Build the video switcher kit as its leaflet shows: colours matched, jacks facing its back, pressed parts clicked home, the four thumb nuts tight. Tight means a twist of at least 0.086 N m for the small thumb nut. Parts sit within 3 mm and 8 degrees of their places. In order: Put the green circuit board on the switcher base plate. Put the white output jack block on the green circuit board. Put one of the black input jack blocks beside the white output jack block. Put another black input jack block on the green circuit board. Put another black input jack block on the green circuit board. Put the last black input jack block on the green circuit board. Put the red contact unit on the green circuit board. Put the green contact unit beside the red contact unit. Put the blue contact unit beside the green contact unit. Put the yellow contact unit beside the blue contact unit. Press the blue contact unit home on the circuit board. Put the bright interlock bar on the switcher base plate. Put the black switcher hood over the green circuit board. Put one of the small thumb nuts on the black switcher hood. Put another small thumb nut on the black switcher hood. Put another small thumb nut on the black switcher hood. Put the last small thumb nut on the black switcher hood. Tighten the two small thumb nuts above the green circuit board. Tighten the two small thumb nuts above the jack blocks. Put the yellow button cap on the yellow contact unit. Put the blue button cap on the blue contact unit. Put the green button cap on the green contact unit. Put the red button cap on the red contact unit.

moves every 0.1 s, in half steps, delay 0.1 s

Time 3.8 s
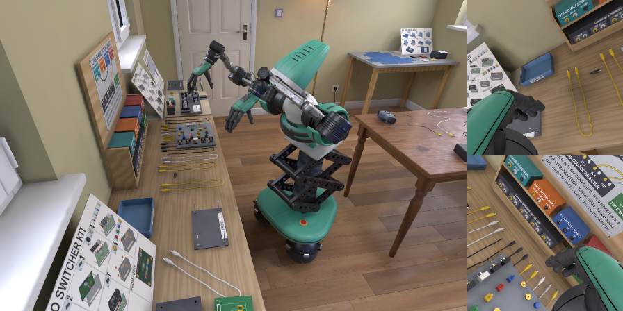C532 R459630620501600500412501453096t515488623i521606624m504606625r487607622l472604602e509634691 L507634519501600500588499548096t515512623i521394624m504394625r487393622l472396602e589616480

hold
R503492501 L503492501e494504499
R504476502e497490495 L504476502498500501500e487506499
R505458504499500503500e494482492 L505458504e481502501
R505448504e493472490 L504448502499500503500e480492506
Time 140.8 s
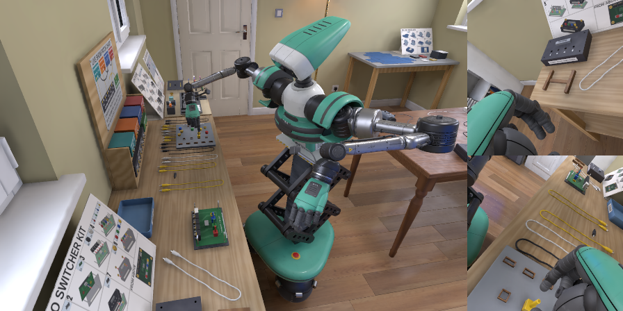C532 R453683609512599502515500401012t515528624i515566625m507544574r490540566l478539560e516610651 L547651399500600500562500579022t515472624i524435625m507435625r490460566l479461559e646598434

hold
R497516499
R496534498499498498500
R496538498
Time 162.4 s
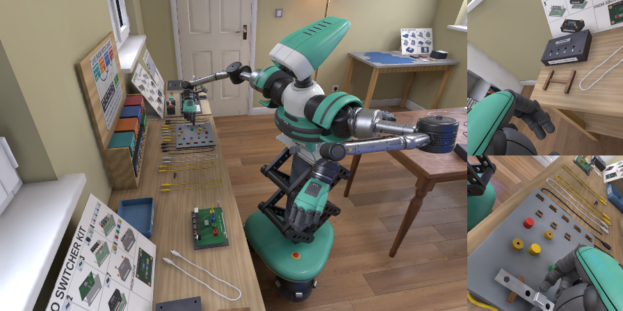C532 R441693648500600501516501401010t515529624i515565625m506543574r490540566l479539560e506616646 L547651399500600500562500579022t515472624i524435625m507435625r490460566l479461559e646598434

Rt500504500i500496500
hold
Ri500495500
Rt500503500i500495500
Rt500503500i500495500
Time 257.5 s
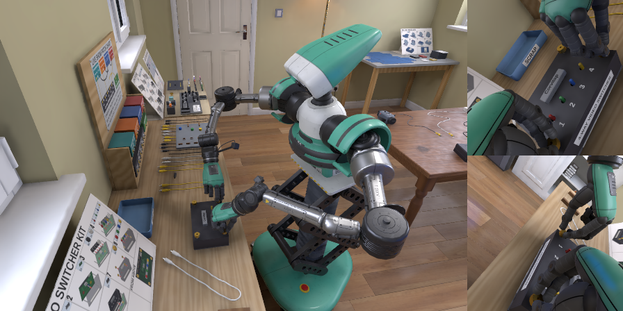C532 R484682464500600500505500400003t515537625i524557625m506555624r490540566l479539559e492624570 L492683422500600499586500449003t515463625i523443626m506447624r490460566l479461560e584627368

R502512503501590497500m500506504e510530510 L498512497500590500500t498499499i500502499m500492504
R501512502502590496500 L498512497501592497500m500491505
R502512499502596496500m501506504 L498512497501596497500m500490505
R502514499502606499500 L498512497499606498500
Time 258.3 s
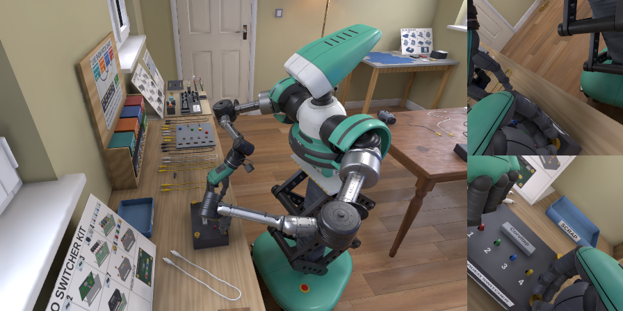C532 R484682463500600499401499487003t516537625i524557625m506555625r490540566l479539559e490637550 L491683422499600500457500410003t514463624i524443625m506446624r490460566l479461560e557630380

R502506499502580496500e502518418 L498504501499582498500t501500500m501487506e439486545
R502494499503520498500m500508504 L498492501499522498500t501500501m501486507
R500488500502460499500 L501488502499462498500m501486506
R499490503500418500500e494466579 L503492501499418498500
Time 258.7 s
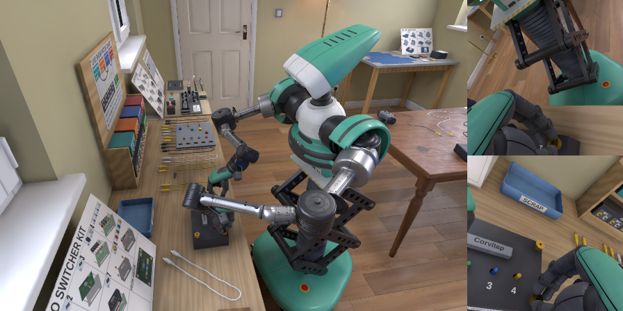C532 R485681463501600500401501515006t516537625i524557625m507560628r490540566l479539559e490639541 L491682422499600500433500425006t514463624i524444625m507439628r490460566l479461560e550628385

R502496503498394501500m500497498e501460604 L504496499502394499500i500499501m500503498
R503498505498386501500m500495497 L504498499503386501500m499509496
R502498503498386501500t499500500m500495497 L504500499503386501500m499510495
R499498503498388501500 L503500501503388501500
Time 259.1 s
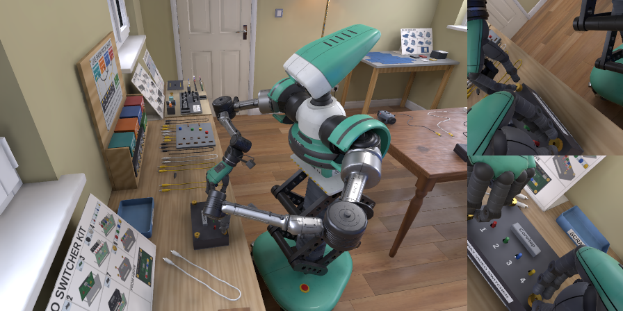C532 R485681464501600501423501436005t515537625i524557625m507558626r490540566l479539559e491631564 L491681422500600499512499401006t515463625i524443626m506441626r490460566l479461560e569629373

R498498504498392501500e515468557 L503498501503392501500
R497498502497400499500m500499500 L503498501502400503500m500501500
R496498501497408499500 L502498503502406503500
R494498499497410499500 L502500503503410501500e530484491
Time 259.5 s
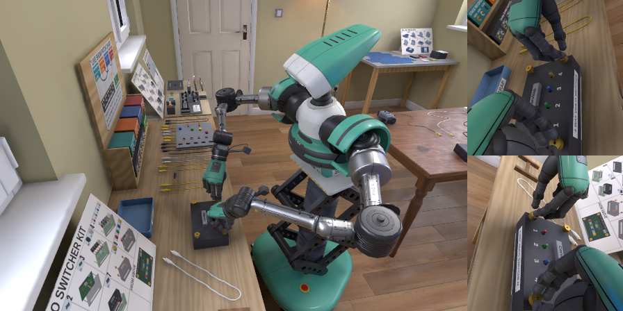C532 R485681464500600501486501401005t515537625i524557625m507557625r490540566l479539559e493626572 L492681422500600499576499435005t515463625i524443626m506443625r490460566l479461560e583626368

R496498498497412499500 L501500504503412501500
R496498498497410499500 L501500504500410500500
R499500498500404500500 L501500504500404500500
R498498497500398500500 L499498503499398503500e453520516
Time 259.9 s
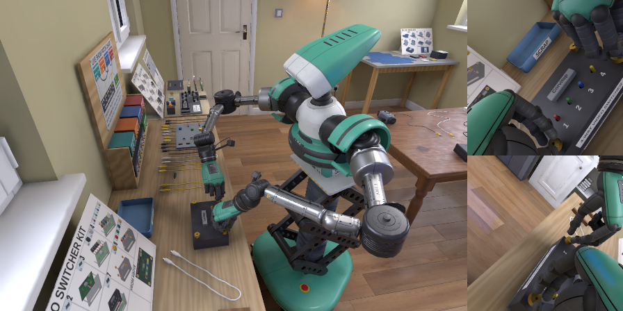C532 R484681464500600500550500414004t515537625i524557625m507557625r490540566l479539559e490628564 L492681423501600500600499495005t515463625i524443626m506444625r490460566l479461560e583627368

R498498497500392500500 L498500501499392503500
R498500497500388500500e483500395 L497500502500388500500
R501500497502386499500 L498500504502384499500
R501502497503398501500 L499502503499398498500e411530554
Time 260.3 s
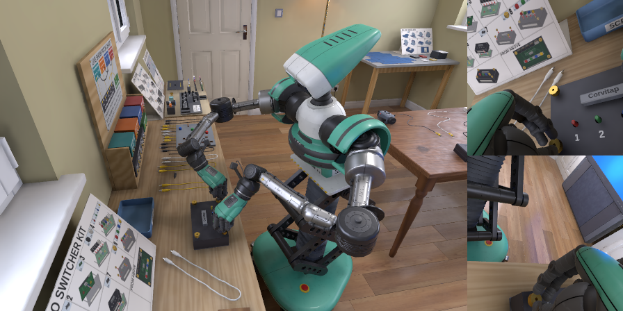C532 R484681463500600499594499466004t515537625i524557625m507557625r490540566l479539559e487629549 L491681423499600501580500561005t515463625i524443626m506444625r490460566l479461560e572631372

R499512498503454501500 L501514502496454498500
R500522500501516502500 L503522501496516498500
R501518504501568502500e501510565 L504518499499568498500
R501512504501600502500e504506594 L506514501499600498500
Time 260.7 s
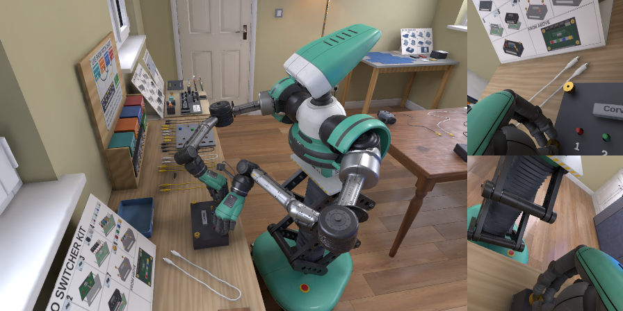C532 R484682463500600499597500476003t514537625i523556625m506554623r490540566l479539559e487629542 L491683423499600500573501569004t515463625i524443626m506445624r490460566l479461560e566634375

R498512504502614499500m500503502e511504607 L504512499498614497500t500500499m500498502
R499512506501614497500t501500500m500504503e517500602 L503512498498614497500i500500499m500496503
R499510506501604497500e520494588 L503512498501606497500m501495503
R501510504501596497500m500505504e519486570 L502512496501598497500t498501500i500501499m501494504
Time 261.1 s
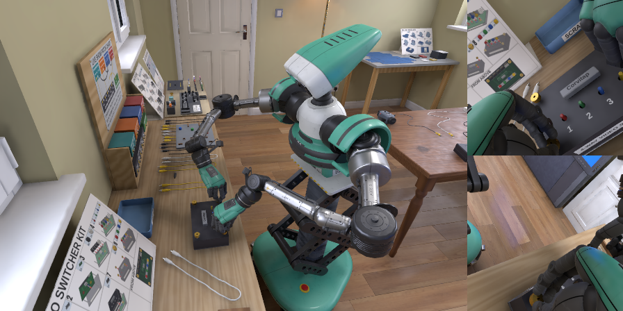C532 R484683463500600500559500419003t515537625i524556625m506554623r490540566l479539559e489629559 L492683423500600499600500505002t516463624i524443625m506447623r490460566l479461560e579628369

R502510503501592497500t501501499m500505504 L501512497502590499500m501493505
R502512503502588499500m500506504e510478539 L499510496502586499500t499498500m500496503e501486497
R502512503502586499500e506484523 L499510496500586500500t500494498i499503499m500497502r500500498l500500498e484494501
R504512502501586497500m501506504 L498510497500588500500r500500497
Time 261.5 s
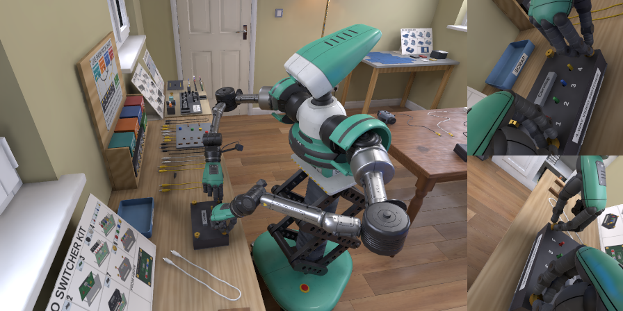C532 R484683464500600500498500400003t515538624i524557625m506555624r490540566l479539559e492625570 L492683422500600499583500444002t515463624i524443625m506448622r490460566l479461560e584624367

R503512501501590497500m501506504 L497510495500590500500t501494498m500498502l501500497
R503512501501596497500t499499501m501506505 L495510496501596497500i500503499r500500497
R503512498501606497500m501507505e487530446 L496510498501606497500r500500497l501500498
R502512496501612497500e481532420 L496510498499612498500t500496499i499504499l500500498
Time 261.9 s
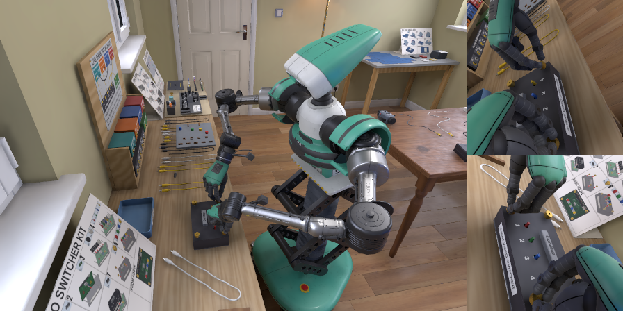C532 R485682464500600500429500430004t515537624i524557625m506555625r490540566l479539559e491628566 L492683422500600499520499402000t516459623i524444625m506449622r490460562l479461556e571627371

R502514496501616497500e482536400 L496510501499616498500t500495498m500498501r500500497l500500498
R501514497501616497500e490542390 L496510501501616497500e402498558
R501514497501616497500m500508504e498536387 L495510503501616497500t500497499i500503499r500500497l500499498e408488564
R503508498501586497500e499510413 L495504503499588498500t500498500m500497502r500499498
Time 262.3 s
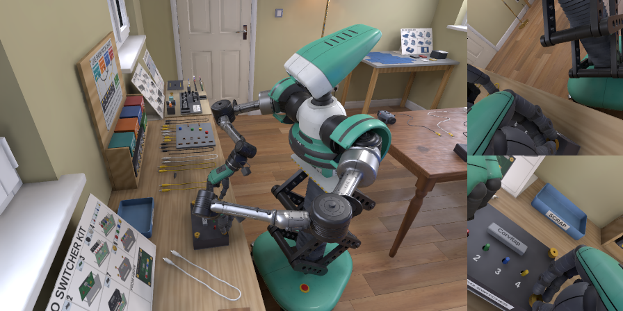C532 R485682463500600499400500506004t515537625i524557625m506555625r490540566l479539559e488635545 L491683422499600500441500419000t516458622i523444625m506449622r491460559l479461554e552626382

R503494498502528499500m500509504e496486469 L497490502499528498500t500497499l500499498
R500488500502468499500 L498484501500468500500m500498501r499499499
R498490501500422500500 L501486502503422501500t499500500i499501500m501499501r499499499l500499499
R502494503498396501500m500498499e503464603 L504496499503396501500t499506502i500498501m501497501r500501504l500501504
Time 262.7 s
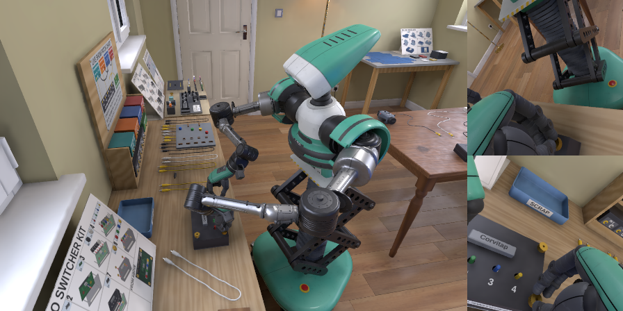C532 R485681463501600501400501494008t515537625i524557625m506563629r490540566l479539559e487631547 L491681422500600499451499413000t516457622i523446624m506447624r490459557l479459552e554625380

R503496505498386501500m500494497 L504498499503388501500
R501498504498386501500m500494497 L503498501503388501500
R499500503497388499500e522472585 L503498501503388501500t500502501m500499501r500500502l500500502
R498498501497392499500 L503498501503392501500r500500502l500500502
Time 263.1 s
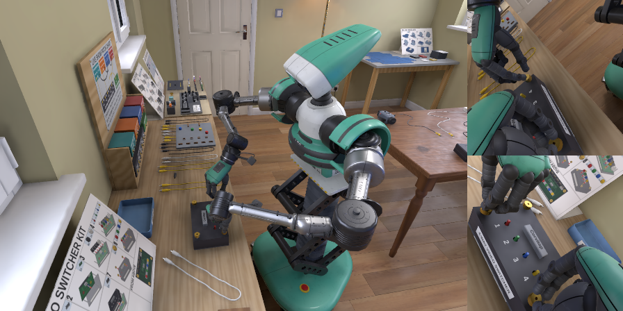C532 R485681464501600502429502430005t515537625i524557625m506558626r490540566l479539559e490626563 L491681422501600499520499402003t515462624i524444625m507444625r490460562l478461556e569626372

R497496502496402501500 L502498503502402503500r500500502
R496498501497410499500 L502500503502410503500r500500502l500500502
R496498501497414499500 L502500503501414502500r500500502
R496498498497414499500 L502500503501416502500r500500502e514484495
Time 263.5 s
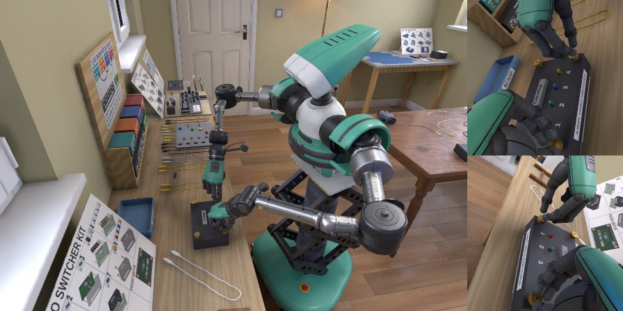C532 R484681464500600502492502400005t515537625i524557625m506557626r490540566l479539559e492622571 L492681422500600500579499439004t515463625i524444625m507443626r490460564l478461558e582623367

R496498498497414499500 L501500504501414502500l501500501
R499500498499408498500 L499498503500408500500
R499500498500402500500 L499498503500400500500
R498500497500394500500e480504412 L497498502501394502500e434520521
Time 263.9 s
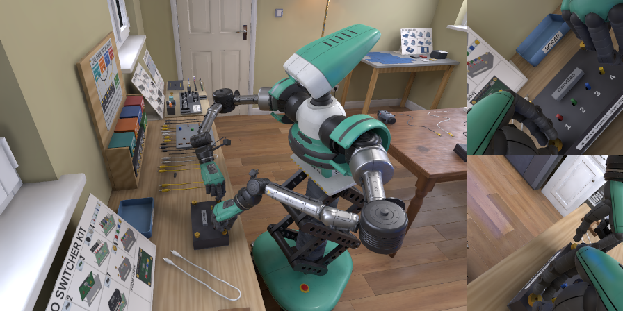C532 R484681464500600500561500421005t515537625i524557625m506557626r490540566l479539559e489626561 L492681423501600500600499509004t515463625i524444625m507443626r490460566l479461559e580623368

R498500497500388500500 L497500502501388502500
R498500497501386502500e487490390 L499500503500386500500
R501500497501388502500 L499500503499388498500e399528555
R501498497503422501500 L499498503498422497500
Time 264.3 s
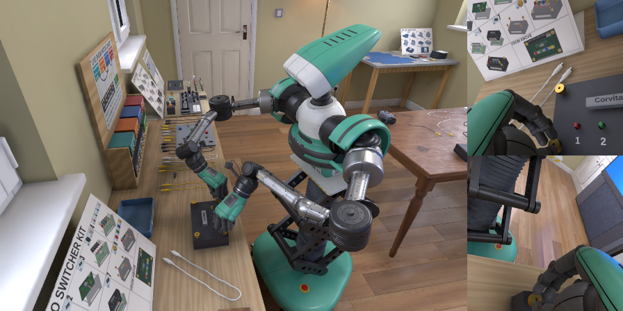C532 R484681463500600499598499480005t515537625i524557625m506557626r490540566l479539559e486625545 L492681423499600501570500571004t515463625i524444625m507443626r490460566l479461559e567627373

R500498500503466501500 L502498503498466497500
R501500502
hold
R500500500
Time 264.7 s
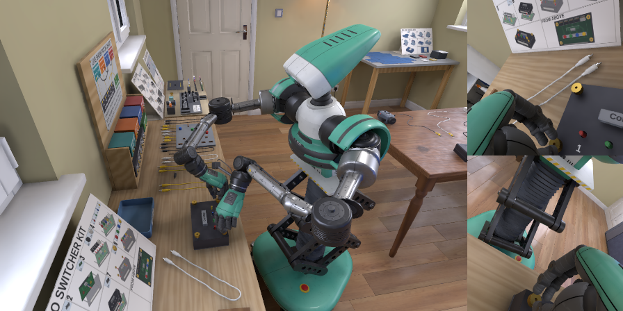C532 R484680463501600500600499505005t515537625i524557625m506557626r490540566l479539559e486624535 L492681423500600500550500586004t515463625i524444625m507443626r490460566l479461559e558630379

hold
R500504500500506500500 L500506500500506500500
R501516502500522500500 L500516500500522500500
R501522502500546500500 L502522499500546500500
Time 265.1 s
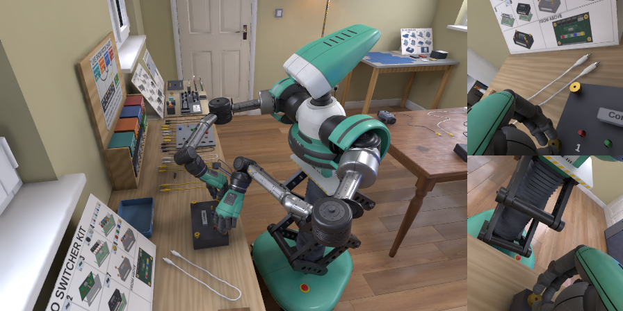C532 R484682463501600500600499498005t515537625i524557625m506557625r490540566l479539559e486625537 L492683423500600500556500583004t515463625i524444625m507444625r490460566l479461559e560630378

R501516502500578500500e502508574 L501516497500578500500e566480459
R498512504500604500500e505502599 L503512498499604498500e587472454
R498512504502614499500e512498609 L503510498499614498500m500496503e592472458
R498512504501612497500t501501500m500503503e518492600 L503510498500612500500m500495503e583476469
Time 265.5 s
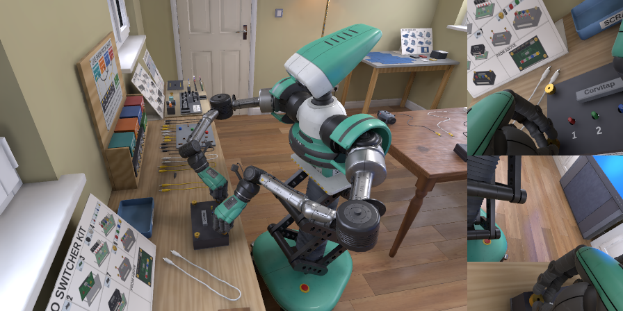C532 R484683463500600500583500445004t515537625i524557625m506555623r490540566l479539559e487625549 L492683423500600499592500540002t516463625i524444625m506447623r490460566l479461559e570626372

R499510506499602498500 L502510496502602499500m500493504e560476481
R499510506500594500500 L501512494502594499500m501492505e532474490
R501512504502588499500t500501499m500504503 L499512496500588500500m501492505
R502512503501584497500 L499510496500584500500m501491505
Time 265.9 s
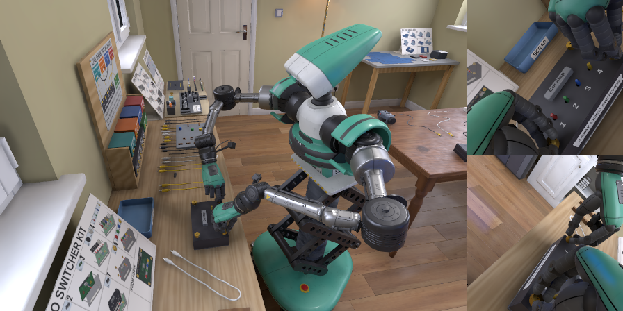C532 R484683464499600500518500402004t515537625i524557625m506555624r490540566l479539559e490620568 L492683422500600499592500461003t516463625i524443625m506448623r490460566l479461559e583619367

R504512502501582497500m501504504e511514524 L498512494499582498500t499500500m501490506
R504512502501586497500t500499500e512552511 L497512495499586498500m501489506
R504512502501590497500m501505504e509566496 L497512495502590499500m501488506
R503514501501598497500e501558473 L496512498502596499500m501487506
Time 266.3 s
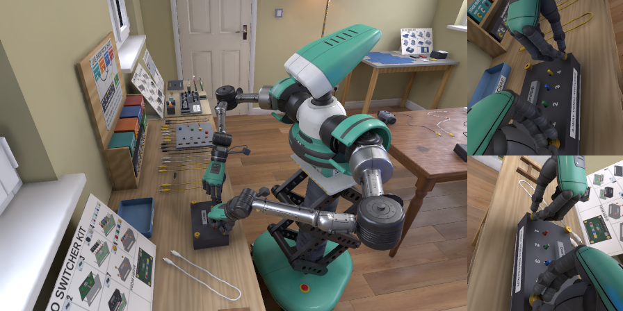C532 R484682464499600500457499410004t515537624i524557625m506556625r490540566l479539559e492627571 L492683422499600499552500415003t515463625i524443625m506447623r490460566l479461559e578620368

R502514499502606496500e491546445 L496512498501606497500
R502514499502612496500e486540420 L494512499499612498500m501486507
R502514499501614497500e482530400 L496512501499614498500m501485507
R502514499501616497500e489530389 L497512502498616497500
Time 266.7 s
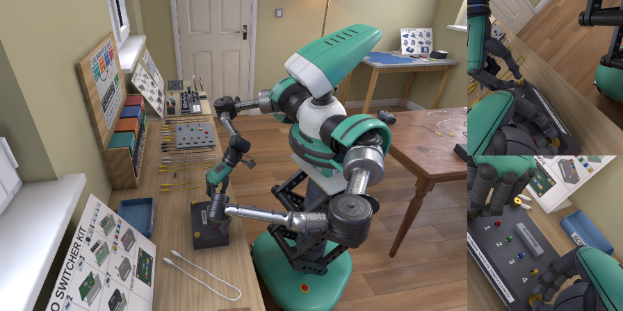C532 R485682463500600499410500457004t515537624i524557625m506556625r490540566l479539559e491633562 L491683422499600500487500401003t515463625i524443625m506447623r490460566l479461559e565622373

R501514497502616496500m500505503e498532385 L498512504498616497500m501484507
R503506498502582496500m500506503e501518417 L498506504498582497500m501483507
R504494499502520499500 L499492503499522498500
R501488502503460501500m500506503 L501488502499462498500m501482507
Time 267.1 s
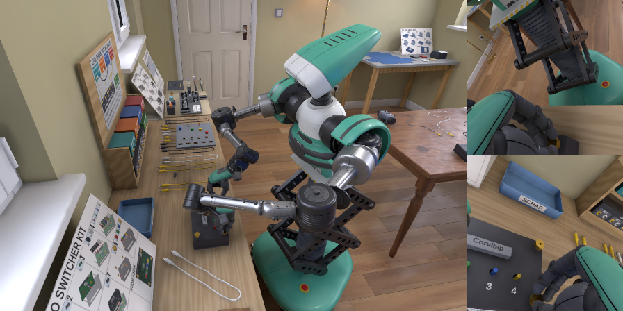C532 R485682463500600499402501519005t515537624i524557625m506557626r490540566l479539559e489638541 L491682422499600500430500428005t515463625i524444625m506442626r490460566l479461559e549622384

R499490503501416502500 L503492501501418497500
R502496503500394500500m500498499e503462603 L504496499502394499500m500506498e581500444
R502498503500386500500m500496498 L504498499501386502500m499513495
R501498504500386500500m500496498 L503498501501386502500m499513495
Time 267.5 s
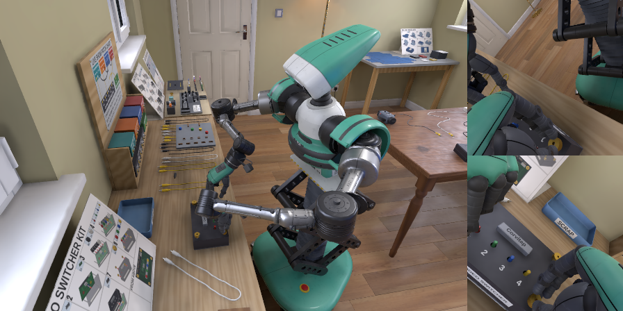C532 R485681463501600501412501452006t515537624i524557625m506559627r490540566l479539559e489631559 L491682422500600499492499400008t515463625i524444625m507437628r490460566l479461559e564622374

R499498503497388499500e520468581 L503498501503388501500e590484462
R499498503497396499500m500499499 L501498502504394502500
R497498502497406499500 L501498502502404503500
R496500501497412499500 L501498502501412502500
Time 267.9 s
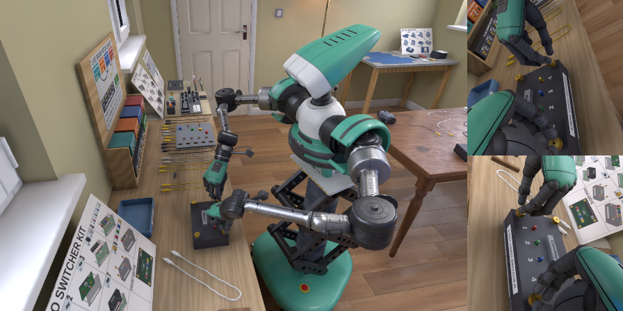C532 R485681464500600502469502405005t515537624i524557625m506557625r490540566l479539559e492625571 L492682422501600499563499422005t515463625i524444625m506443625r490460566l479461559e580619367

R494498499497416499500 L501498502501416502500
R494500499497418499500 L502500503501418502500
R497500499497418499500 L501500504501418502500e506528501
R499500498500410500500 L501498504501410502500
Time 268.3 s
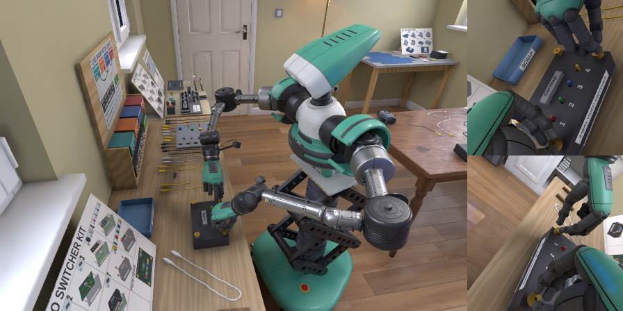C532 R484681464500600500529500404005t515537624i524557625m506557625r490540566l479539559e491626568 L492681422501600500596499472005t515463625i524444625m506443625r490460566l479461559e584620367

R497500499500398500500 L499498503501398502500
R498500497500390500500e481508409 L497496502501390502500
R499502498500388500500 L497500502500386500500
R499500498501386502500 L498500501499384498500
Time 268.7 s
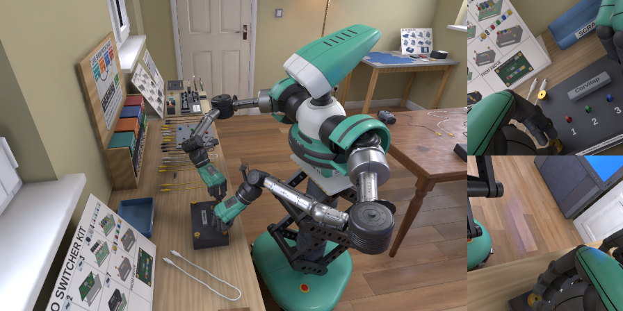C532 R484681464500600499582499443005t515537624i524557625m506557625r490540566l479539559e488628556 L492681423500600501593500537005t515463625i524444625m506443625r490460566l479461559e577625369

R501502497503388501500e494490390 L499502503499388498500e401530554
R501510497 L499510503
R500520500503498501500 L501520502497498499500
R499520503501556502500 L503520501499554498500
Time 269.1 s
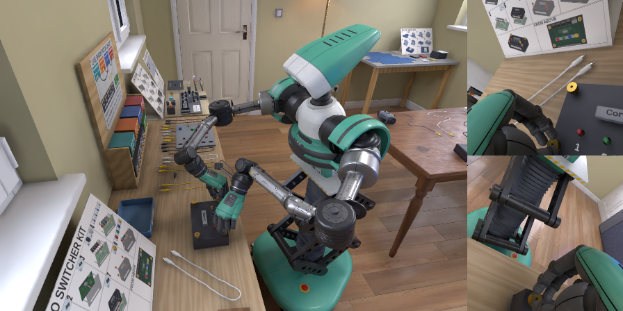C532 R484682463501600499600499494004t515537624i524557625m506556624r490540566l479539559e487628538 L491683423499600500559501581004t515463625i524444625m506444624r490460566l479461559e561630377

R501512504501592502500e504510587 L506514501498594497500
R498512504502610499500t500502500i500499500e510504605 L504512499498612497500
R498510504502614499500t501506498i500497499m500500501r500500498l500500499e515498606 L503512498499614498500
R499510506502608499500t501509497i499495498m500499500r500500497l500500497e519494594 L502512496499608498500m501495503
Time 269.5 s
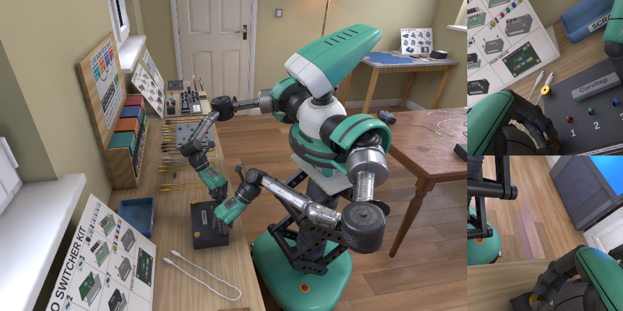C532 R484683463500600500571500429003t515538624i524556625m506555623r490540566l479539559e488628557 L492683423500600500598500521003t515463625i524443625m506448622r490460566l479461559e578625369

R499510506501600497500i499496499e519488577 L502510496499600498500m501494504
R501510504501594497500r500500497l501500497e517482559 L501510497501592497500m501493505
R501510504500588500500r500500497l501501498e512476543 L499510496502588499500m501492505
R502510503502586499500l501501498e508482526 L499512496502586499500m501491506
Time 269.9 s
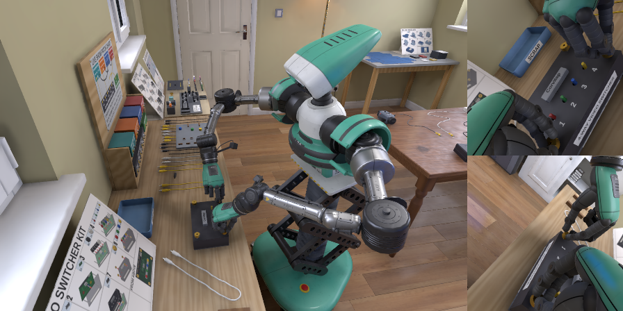C532 R484683464500600500510500401000t515541623i523554625m506554623r490540562l479539555e491624570 L492683422500600499589500454003t515463625i524443626m506448623r490460566l479461559e583621367

R502510503501586497500r500500497l500500498e505494514 L499512496499586498500m501490506
R504510502501586497500t501502499l500500498 L498512497499588498500t500500499m501489506
R503510501502590499500t501501500i500498499m500499501r500501497 L498512497502590499500m501488506
R503510501502600499500i500498499l500501499 L498512497501600497500m501487506
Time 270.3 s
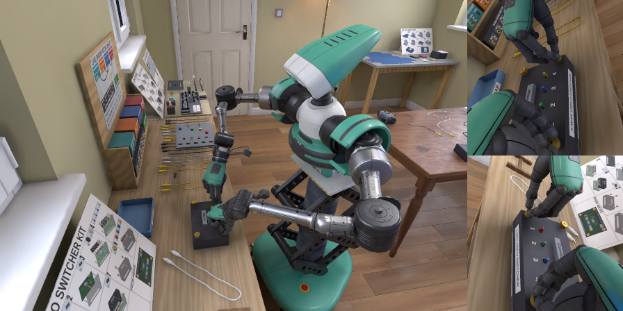C532 R485683464501600500457500410000t515543622i523554625m506555623r490540559l479540553e492624571 L492683422500600499552499415003t515463624i524443626m506447623r490460566l479461559e579622368

R502510499502610499500e483532434 L497512499499610498500m500486506
R502510499501614497500r499501499l500501499e482532410 L497514502499614498500t500500501
R502510499501616497500e486536395 L497514502501616497500i499502500m501486507
R501510497502616499500t500499501i499499500m500501501r500501500l500501500e495540387 L497512502499616496500m501485507
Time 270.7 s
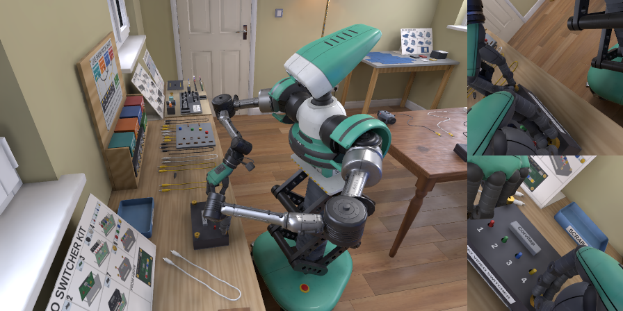C532 R485683463501600499406500466000t516543622i524554625m506554624r490542558l479541552e489630558 L491683422499600500477499403003t515463624i524443625m506447623r490460566l479461559e563625375

R501508497502606499500r500500501l500500501e502528397 L498510504498606497500m501484507
R502498499502554499500t500498501i499500500r500500502l500499502e500504447 L499500503499554498500i500501499m501483507
R501486502501490502500t500497501m500502501r500499502 L501488502501492497500m501483507
R501484502499436503500t500495501i501502500m500502501r500498508l501498507 L503488501502438499500m501484506
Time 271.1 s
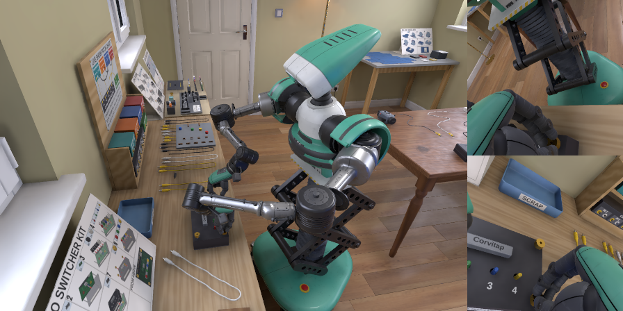C532 R485682463501600500401501515000t515541623i523555625m506555625r490542559l478540554e488633542 L491682422500600500434500425006t515463625i523444625m506439628r490460566l479461559e550624384

R501490502498404501500 L504494502500404500500
R502498503500390500500e509466608 L504498502501388502500i500499501m500508497e589500443
R501498504498386501500 L503498501503386501500m499513495
R501498504498388501500 L503498501504388502500
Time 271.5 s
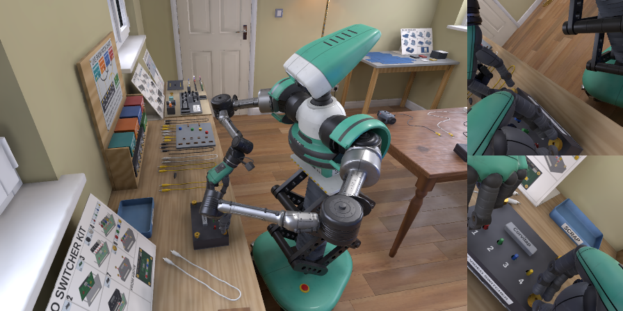C532 R485681463501600501412501452004t515537624i524557625m506557625r490540566l479539560e488629556 L491681422500600498492498400009t515463625i523444625m507435629r490460566l479461559e562625376

R499498503497390499500e518470568 L503500501504390502500e587484464
R498498501497398499500 L501498502504398502500m500502499
R496498501497408499500 L501498502501408502500
R493498500497414499500 L502498503501414502500
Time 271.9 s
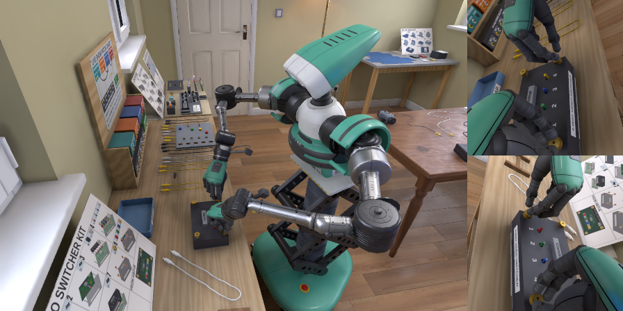C532 R485681464500600502478502403004t515537624i524557625m506557625r490540566l479539560e492622571 L492682422501600499570499428005t515463625i523444626m506443625r490460566l479461559e581621367

R493498500497416499500 L502498503501416502500e523484494
R496498498497418499500 L501498504501418502500
R498500497499416498500 L501498504501414502500
R499502498500408500500 L499500503501408502500
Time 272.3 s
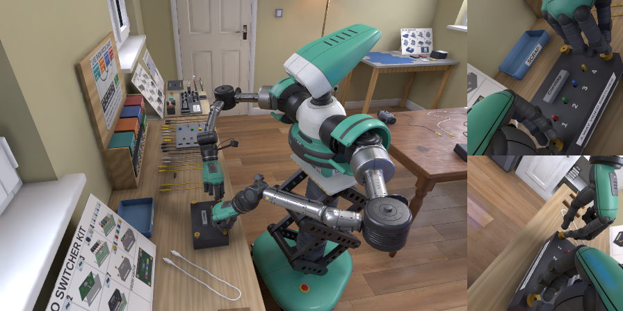C532 R484681464500600500530500405004t515537624i524557625m506557625r490540566l479539560e491622568 L492681422501600500596499473005t515463625i523444626m506443625r490460566l479461559e584619367

R497500499500400500500 L498500501501400502500e449514514
R499500498500394500500e481502409 L497498502500392500500
R498500497500388500500 L498498504500388500500
R498498497501386502500e490490388 L498498504500386500500
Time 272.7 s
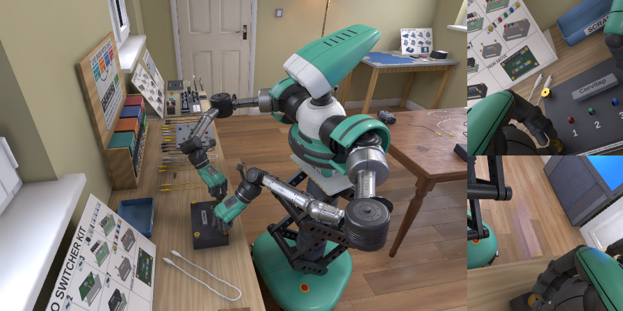C532 R484680463500600499591499459004t515537624i524557625m506557625r490540566l479539560e486625548 L491681423499600501584500554005t515463625i523444626m506443625r490460566l479461559e570623371

R501502497501400502500 L501502502499400498500
R499500498501440502500 L501500502499440498500
hold
hold
